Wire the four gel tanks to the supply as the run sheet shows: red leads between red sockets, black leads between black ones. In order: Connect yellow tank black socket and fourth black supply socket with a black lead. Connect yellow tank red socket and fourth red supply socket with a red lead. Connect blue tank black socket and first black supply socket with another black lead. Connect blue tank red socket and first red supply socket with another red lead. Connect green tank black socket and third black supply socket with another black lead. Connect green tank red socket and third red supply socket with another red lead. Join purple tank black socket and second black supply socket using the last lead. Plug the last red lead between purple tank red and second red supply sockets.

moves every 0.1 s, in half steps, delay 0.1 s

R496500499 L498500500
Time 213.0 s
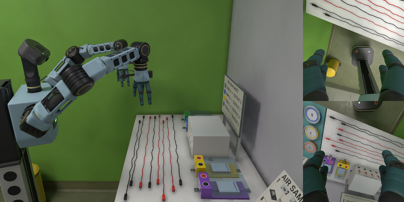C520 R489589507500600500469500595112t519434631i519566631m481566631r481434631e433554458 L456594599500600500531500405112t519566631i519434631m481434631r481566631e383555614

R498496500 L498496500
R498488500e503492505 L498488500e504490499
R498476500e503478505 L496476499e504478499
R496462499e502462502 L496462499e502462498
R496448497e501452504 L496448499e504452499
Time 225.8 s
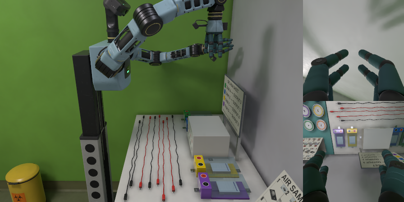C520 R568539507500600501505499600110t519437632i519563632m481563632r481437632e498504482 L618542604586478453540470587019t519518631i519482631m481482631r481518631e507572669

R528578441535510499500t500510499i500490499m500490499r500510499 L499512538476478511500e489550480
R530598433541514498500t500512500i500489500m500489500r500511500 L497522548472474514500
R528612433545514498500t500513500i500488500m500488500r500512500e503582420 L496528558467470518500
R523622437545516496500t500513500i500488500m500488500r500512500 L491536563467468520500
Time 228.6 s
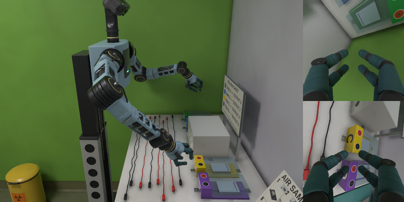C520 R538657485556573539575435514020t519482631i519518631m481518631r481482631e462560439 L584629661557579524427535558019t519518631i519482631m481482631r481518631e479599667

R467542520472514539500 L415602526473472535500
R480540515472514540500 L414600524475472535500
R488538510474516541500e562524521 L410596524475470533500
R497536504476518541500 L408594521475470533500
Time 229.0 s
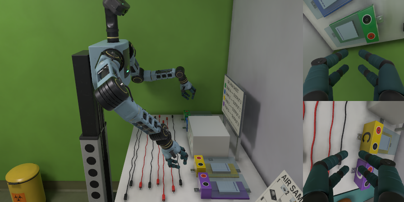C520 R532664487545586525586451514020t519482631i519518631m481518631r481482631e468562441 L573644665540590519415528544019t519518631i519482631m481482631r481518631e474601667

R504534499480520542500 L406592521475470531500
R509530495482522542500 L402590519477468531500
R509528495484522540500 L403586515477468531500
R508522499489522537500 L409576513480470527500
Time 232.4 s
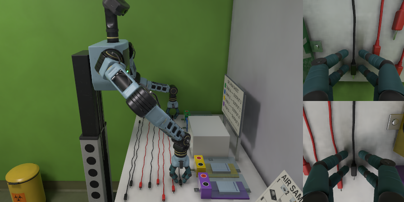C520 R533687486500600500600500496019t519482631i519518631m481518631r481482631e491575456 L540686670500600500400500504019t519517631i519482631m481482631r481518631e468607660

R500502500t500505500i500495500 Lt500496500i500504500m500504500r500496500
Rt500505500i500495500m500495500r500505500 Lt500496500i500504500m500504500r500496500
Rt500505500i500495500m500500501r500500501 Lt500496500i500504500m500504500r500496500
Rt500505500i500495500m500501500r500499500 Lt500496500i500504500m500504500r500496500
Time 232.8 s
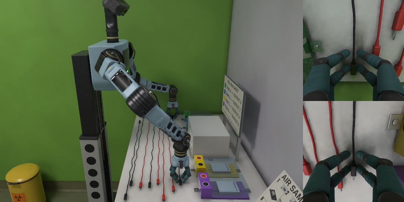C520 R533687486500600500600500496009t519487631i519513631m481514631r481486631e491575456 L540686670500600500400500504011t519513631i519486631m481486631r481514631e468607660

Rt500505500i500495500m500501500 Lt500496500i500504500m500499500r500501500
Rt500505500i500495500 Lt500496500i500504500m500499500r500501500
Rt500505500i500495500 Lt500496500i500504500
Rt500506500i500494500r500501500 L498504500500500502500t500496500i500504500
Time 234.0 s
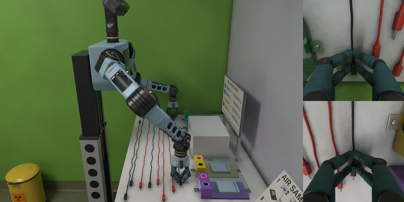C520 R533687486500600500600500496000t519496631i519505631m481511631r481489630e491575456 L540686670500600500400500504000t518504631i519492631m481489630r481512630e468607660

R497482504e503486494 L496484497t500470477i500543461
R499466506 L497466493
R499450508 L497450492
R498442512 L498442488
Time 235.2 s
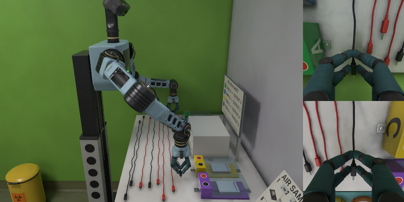C520 R533675489500600500600500496000t519496631i519505631m481511631r481489630e490569452 L540675668499600500400499504000t519503630i519494630m481489630r481511630e465606663

R500474500520512485500 L487464436494516497500
R500468500525514479500 L485456417494520497500
R502464502532518476500 L484452401492526497500
R502462502534520474500 L485452391493530495500
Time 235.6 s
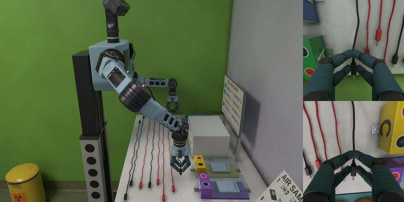C520 R534672489507599508599494491000t519496631i519505631m481511631r481489630e484567448 L539671660501600498401501511000t519503630i519494630m481489630r481511630e462606663

R504462503536522475500 L486456385491534495500
R506464503536522475500 L487462381489536494500
R507468505536524475500 L489468381489540492500
R511472506536524475500 L490474383489542492500
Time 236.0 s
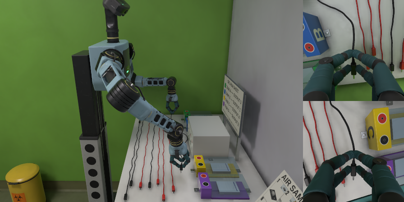C520 R535667490520595523597484479000t519496631i519505631m481511631r481489630e475564443 L537664644503600494403504525000t519503630i519494630m481489630r481511630e460607661

R513476506536526475500 L492478388489542492500
R515482508536526477500 L491482392487542492500
R515484508534528476500 L490486398487544490500
R515486508534530476500 L490490402489544490500
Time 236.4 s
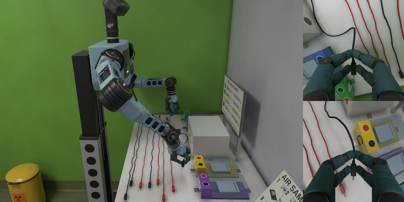C520 R537662491539584538589477461000t519496631i519505631m481511631r481489630e469563441 L535660623505599487413511549000t519503630i519494630m481489630r481511630e461609659

R513488508532530476500 L489492404489544490500
R513488508532530476500 L489494406491542491500
R513488510530532476500 L491496408491542491500
R513488510530534476500 L491496408493542489500
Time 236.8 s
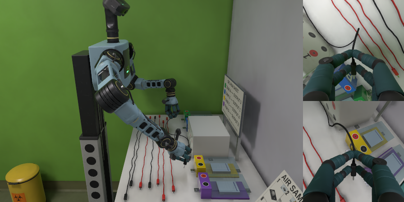C520 R540660492555570545578475443000t519496631i519505631m481511631r481489630e467564441 L534658607506598481428518567000t519503630i519494630m481489630r481511630e464610656

R511488510528534476500 L491498408493544489500
R511488510528534476500 L491500406493544489500
R510486512528534476500r500543463 L489500404495544491500
R510486512526536475500 L490500400495544491500e531512452
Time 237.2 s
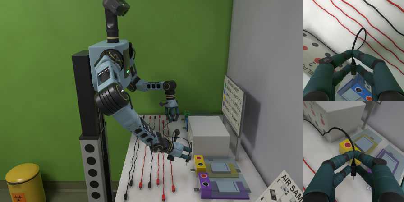C520 R543658494572555543563476426000t519496631i519505631m481511631r481489630e466567441 L532658592507597476447524581000t519503630i519494630m481489630r481511630e468612652

R509486511524536475500 L491500394495544491500i500542461
R508486513524536475500 L492500388495544491500
R510486514522536475500 L492500382497542490500
R512486516522538475500 L491500378497542490500
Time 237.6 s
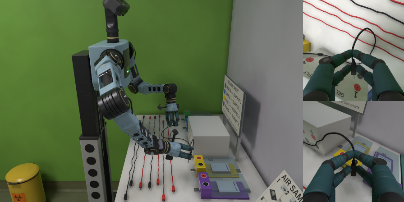C520 R545655495586539534544481412000t519496631i519505631m481511631r481489630e467572443 L531658575505596473469527591000t519503630i519494630m481489630r481511630e473614643

R516490514520538475500 L495510378497540492500
R520496513520538475500 L503524381499536494500
R525504512520538473500 L515548397499534494500
R529510510520536473500 L526570417499530494500
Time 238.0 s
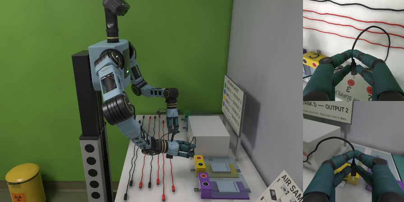C520 R548653497595523519523487403000t519496631i519505631m481511631r481489630e470580447 L530660556503596471492529595000t519503630i519494630m481489630r481511630e481614631

R531516508516534474500 L530582444499524496500
R531518506513530478500 L531580466499516496500
R532520504510522483500 L527568484
R530518504508514489500 L519550495
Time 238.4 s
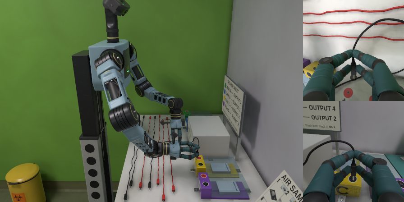C520 R554655497600508502503495400000t519496631i519505631m481511631r481489630e474591456 L535671544501596471506529596000t519503630i519494630m481489630r481511630e487612620

R522512503 L510530499
R512506502500504498500
hold
R498500502
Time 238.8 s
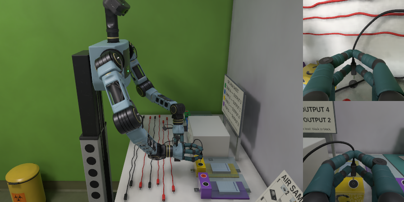C520 R558658497600503497497498400000t519496631i519505631m481511631r481489630e476596461 L538678543501596471508529595000t519503630i519494630m481489630r481511630e488611617

hold
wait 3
R499498504 L499500504
hold
hold
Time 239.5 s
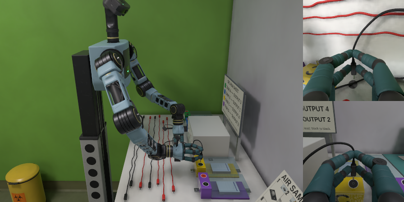C520 R558658497600503496496498400000t519496631i519505631m481511631r481489630e476596461 L538678543502596471508529595000t519503630i519494630m481489630r481511630e488611617

R497498504
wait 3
R498504500 L505496497
R500512500 L513494494
R500516500 L519494495
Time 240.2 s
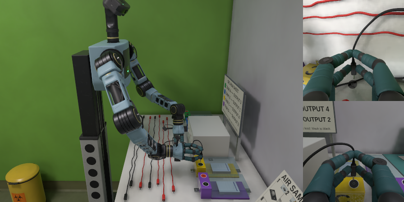C520 R558658498600503496496498400000t519496631i519505631m481511631r481489630e476596462 L538678543502596471508529595000t519503630i519494630m481489630r481511630e489611617

R500518500 L523496497
R498516502 L520498499
R498514502 L516498500
R498512502 L514498502
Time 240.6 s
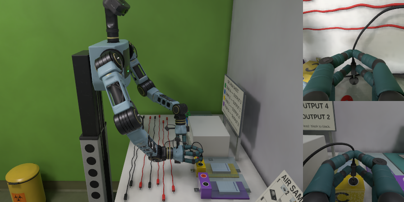C520 R558661497600503496496498400000t519496631i519505631m481511631r481489630e476598463 L541678542502596471508529595000t519503630i519494630m481489630r481511630e491609615

R498510502e509504509 L512496502
hold
hold
R498502502
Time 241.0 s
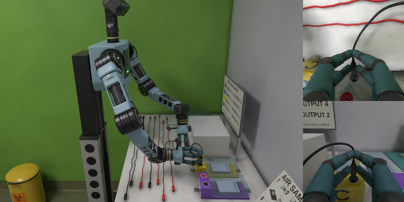C520 R558663497600503496496498400000t519496631i519505631m481511631r481489630e477598465 L543678542502596471508529595000t519503630i519494630m481489630r481511630e492608614

hold
hold
R496508501 L510498501
R496516501 L516498502
R495524503 L524498501
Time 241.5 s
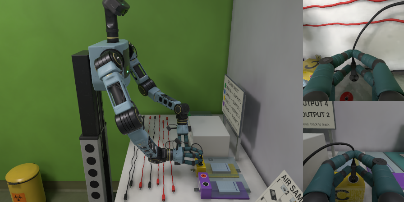C520 R558663497600503496496498400000t519496631i519505631m481511631r481489630e477598465 L544678542502596471508529595000t519503630i519494630m481489630r481511630e493608614

R498528502 L528498502
R498528502 L528498500
R498530502 L530498500
R500526502
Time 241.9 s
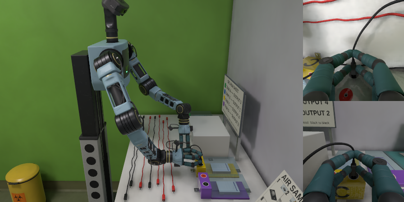C520 R557666497600502496496498400000t519496631i519505631m481511631r481489630e477600468 L546677542501596471508529595000t519503630i519494630m481489630r481511630e495607612

hold
hold
hold
hold
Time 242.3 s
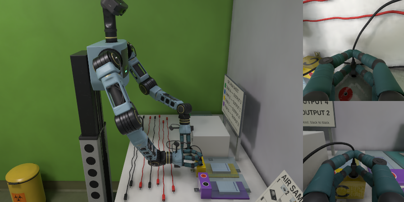C520 R557666497600500496496498400000t519496631i519505631m481511631r481489630e477601469 L547677542501596471508529595000t519503630i519494630m481489630r481511630e496606611

R500506502 L506498501
R500494502 L494498501
R500492502 L492498501
hold
hold
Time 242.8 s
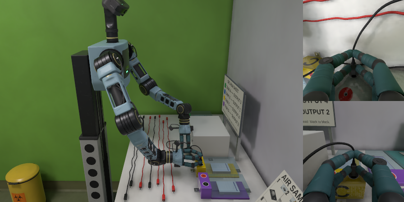C520 R558666497600503496496498400000t519496631i519505631m481511631r481489630e477600467 L547677542501596471508529595000t519503630i519494630m481489630r481511630e494607612

hold
hold
Rt500531476m500456463r500543464 Lt500471478i500542462m500542465r500458465
Rt500522485i500466473m500465475r500535476 Lt500479485i500533474m500534476r500466476
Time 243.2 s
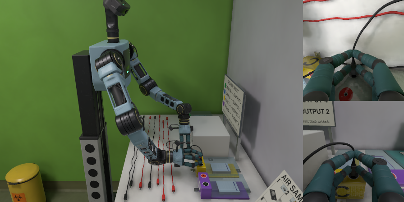C520 R558666497600503496496498400000t519496631i519505631m481511631r481489630e477600466 L546677542502596471508529595000t519503630i519494630m481489630r481511630e494607613

Rt500503496i500490492m500486493r500513493 Lt500498496i500510493m500513493r500487493
Rt500488500i500510499m500505500r500495500 Lt500513501i500490500m500495500r500504500
Rt500486500i500514500m500507500r500493500 Lt500514502i500487502m500492501r500507501
Rt500486501i500515501m500507500r500493500 Lt500512502i500485502m500492501r500506501
